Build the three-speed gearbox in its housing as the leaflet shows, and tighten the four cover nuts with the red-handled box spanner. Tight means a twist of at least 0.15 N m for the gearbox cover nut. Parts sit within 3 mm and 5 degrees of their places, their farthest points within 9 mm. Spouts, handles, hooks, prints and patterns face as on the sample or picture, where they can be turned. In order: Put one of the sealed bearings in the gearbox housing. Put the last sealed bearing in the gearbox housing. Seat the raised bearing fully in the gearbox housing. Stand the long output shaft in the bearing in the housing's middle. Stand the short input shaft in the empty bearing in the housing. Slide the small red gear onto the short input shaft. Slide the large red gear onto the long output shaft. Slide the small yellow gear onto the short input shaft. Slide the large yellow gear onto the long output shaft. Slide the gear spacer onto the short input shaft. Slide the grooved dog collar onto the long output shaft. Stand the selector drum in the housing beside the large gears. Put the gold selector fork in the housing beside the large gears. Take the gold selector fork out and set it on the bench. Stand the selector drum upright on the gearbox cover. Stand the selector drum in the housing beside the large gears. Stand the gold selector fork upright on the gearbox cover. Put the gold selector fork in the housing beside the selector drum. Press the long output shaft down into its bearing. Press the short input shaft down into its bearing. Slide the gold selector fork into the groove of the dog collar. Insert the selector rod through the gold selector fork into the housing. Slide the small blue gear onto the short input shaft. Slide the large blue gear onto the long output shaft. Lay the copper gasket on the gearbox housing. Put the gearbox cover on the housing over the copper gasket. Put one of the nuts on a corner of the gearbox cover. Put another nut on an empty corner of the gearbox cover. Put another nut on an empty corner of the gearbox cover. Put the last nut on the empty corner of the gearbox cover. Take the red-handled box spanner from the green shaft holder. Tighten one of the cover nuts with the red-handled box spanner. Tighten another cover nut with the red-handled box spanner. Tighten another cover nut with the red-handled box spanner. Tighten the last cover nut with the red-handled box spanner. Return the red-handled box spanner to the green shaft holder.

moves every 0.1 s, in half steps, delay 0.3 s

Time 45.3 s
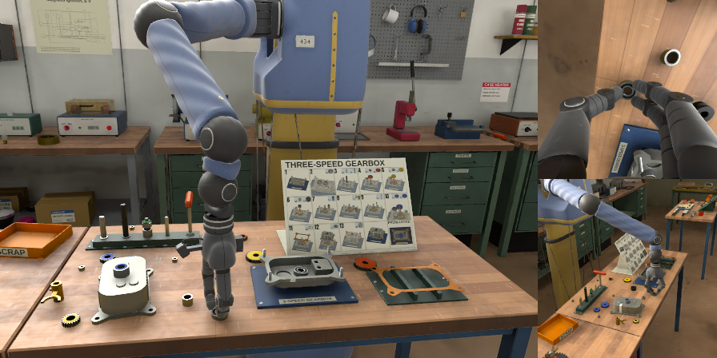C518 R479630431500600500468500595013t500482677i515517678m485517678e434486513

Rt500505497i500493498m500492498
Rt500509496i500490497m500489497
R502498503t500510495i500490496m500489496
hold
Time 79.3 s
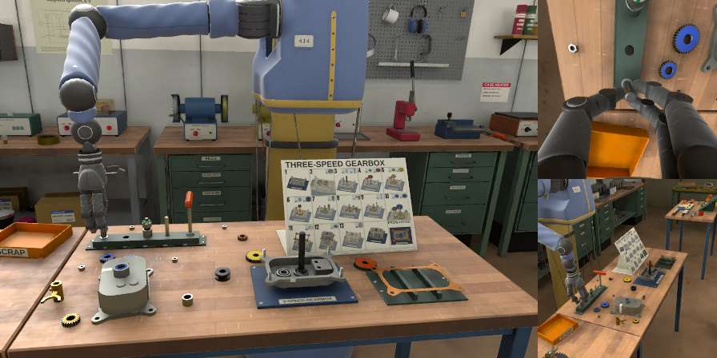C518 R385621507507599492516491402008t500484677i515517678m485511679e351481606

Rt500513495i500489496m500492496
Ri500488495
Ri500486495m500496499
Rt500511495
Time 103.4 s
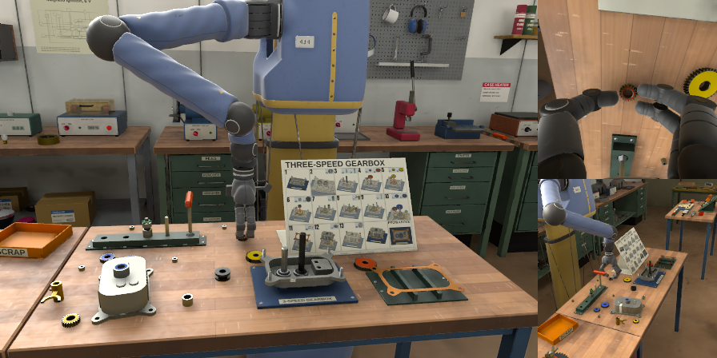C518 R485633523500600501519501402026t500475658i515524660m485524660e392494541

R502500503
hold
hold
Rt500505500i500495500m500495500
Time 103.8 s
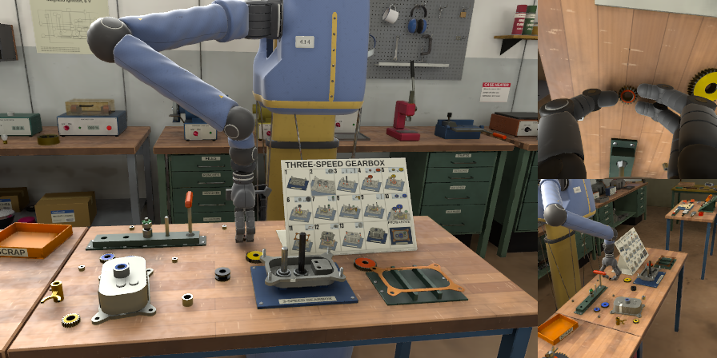C518 R485635523500600501519501402026t500475658i515524660m485524660e392495540

hold
Ri500495500m500495500
Rt500503500i500495500m500495500
Ri500495500m500495500
R501498502t500498500i500499500m500499500
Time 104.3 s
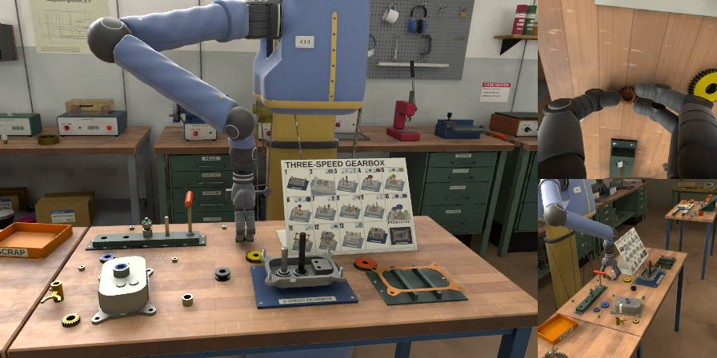C518 R485635523500600501519501402018t500479658i515520660m485520660e393495540

Rt500501498i500498498m500498498
Rt500504497i500497497m500497497
Rt500507496i500496497m500495497
hold
Rt500507498i500494498m500494498
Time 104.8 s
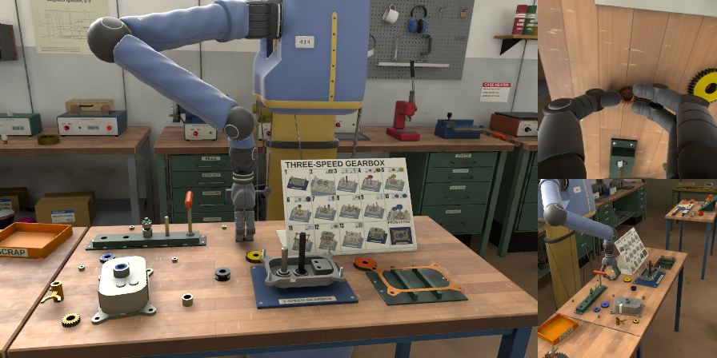C518 R485635523500600501519501402016t500479658i515517660m485517660e392495540

hold
hold
Rt500506497m500494497
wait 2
R502486503
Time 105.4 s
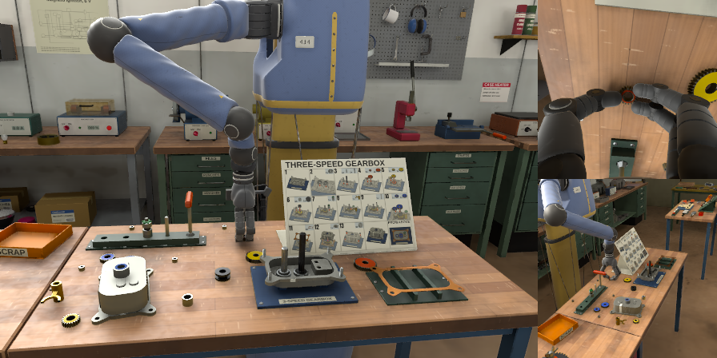C518 R485635523500600501519501402014t500480658i515517660m485517660e392495540

R504472500
R511450481
R521434455e511464484
R533432426e527456468
R542440406500498500500e539460461
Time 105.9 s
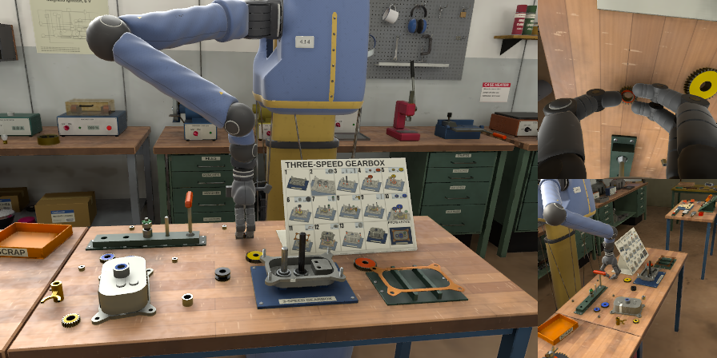C518 R485632523500600501519501402014t500480658i515517660m485517660e392494540

R545448397e547468458
R546454391498498501500e556480457
R546460391498498501500e562484455
R548462393e566484455
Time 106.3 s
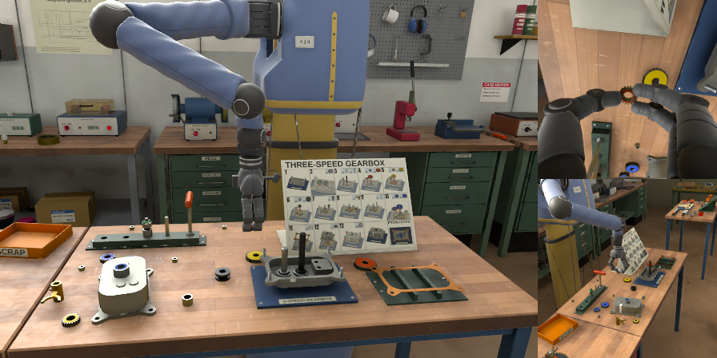C518 R493618505501600501520500402014t500480658i515517660m485517660e398485534

R546464391498498501500e567484457
R546462391e568482461
R542468406e561488465
R533474426e550490475
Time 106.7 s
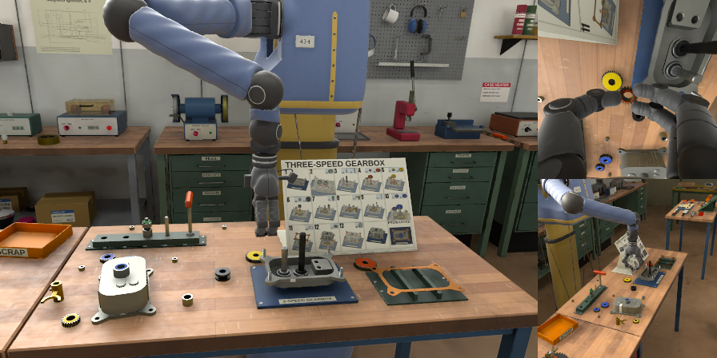C518 R502611481500600501521501402014t500480658i515517660m485517660e411481524

R519492459e532504484
R508498483497498499500e513502494
hold
R501500502
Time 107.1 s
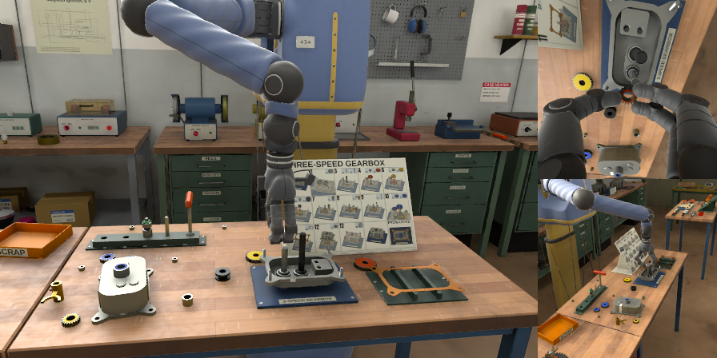C518 R510605462500600501522501402014t500480658i515517660m485517660e425477516

hold
R502498503
hold
hold
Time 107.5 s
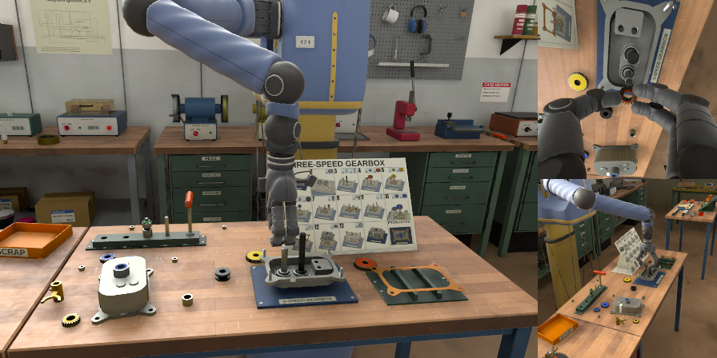C518 R510606461500600500523500403014t500480658i515517660m485517660e426477516

R509498503
R518500505
R523502506
R520502506
R512502504502502499500
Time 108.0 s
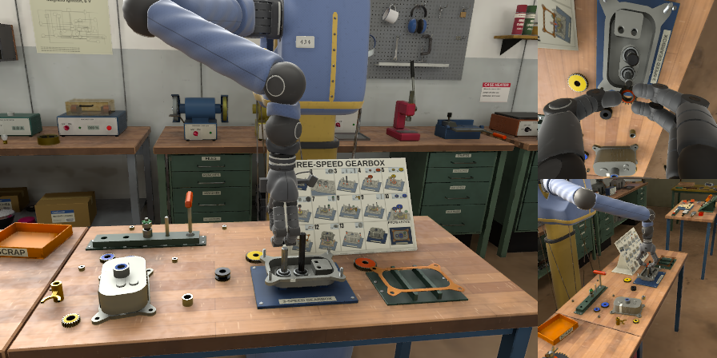C518 R512606461500600500523500403014t500480658i515517660m485517660e427477516

R505504504
R502506503500500500500
R502508503
R502508503
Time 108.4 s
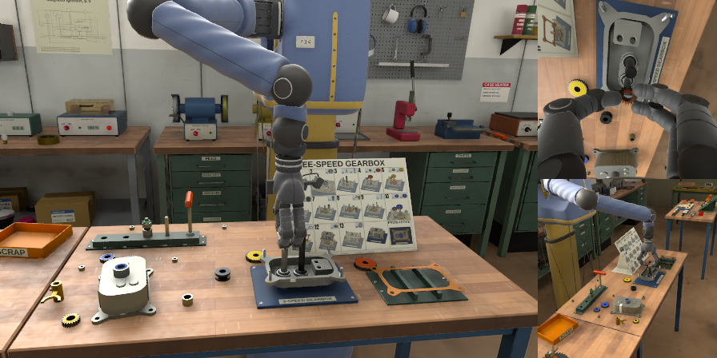C518 R515608462501600501522500402014t500480658i515517660m485517660e429479514

R502508503
hold
hold
hold
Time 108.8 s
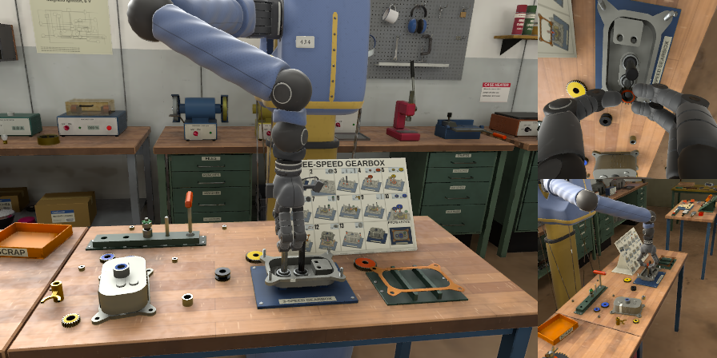C518 R515610462501600501522500402014t500480658i515517660m485517660e429480514

R504522502
R504548502
R502560503e518538495
R502554503e517532496
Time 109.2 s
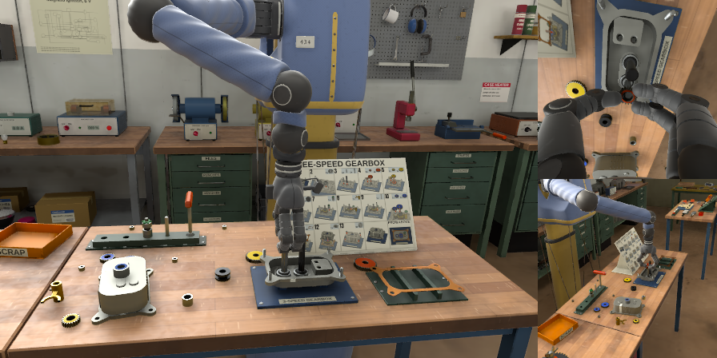C518 R515611462501600500522500402014t500480658i515517660m485517660e430481514

R501536502
R502518503
R502504503
hold
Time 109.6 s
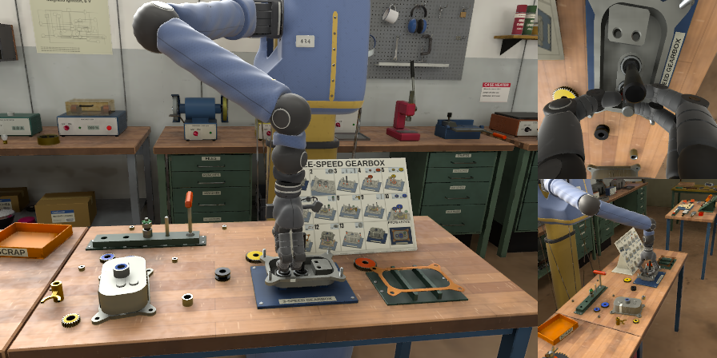C518 R515623462500600501522501402014t500480658i515517660m485517660e432487514

hold
Rt500503499i500497498m500497498
Rt500500501i500499500m500499500
Rt500498500i500502500m500502500
Rt500497500i500503500m500503500
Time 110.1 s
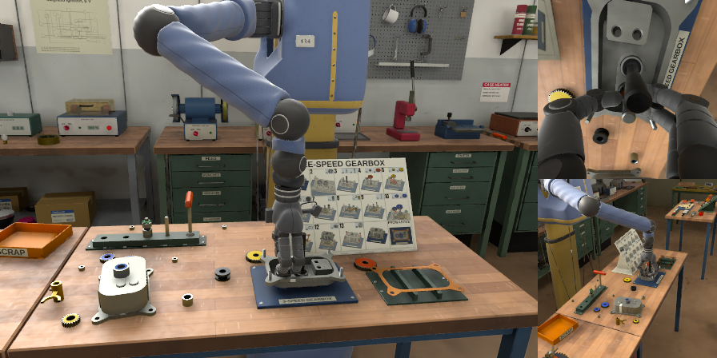C518 R515625462501600501522500402014t500480658i515517660m485517660e433489514

Rt500495500i500505500m500505500
Rt500490500i500512500m500511500
Rt500485503i500519505m500518505
Rt500487504
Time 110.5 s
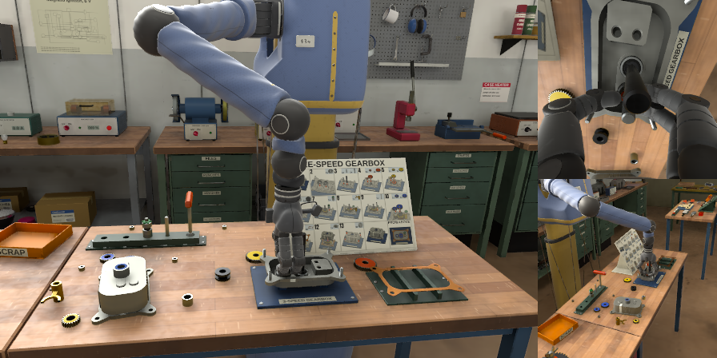C518 R515625462501600501522500402017t500479658i515518660m485519660e433489514

Rt500491504i500510504m500510504
Rm500506502
Rt500499501i500503501m500506502
Ri500504501m500506502
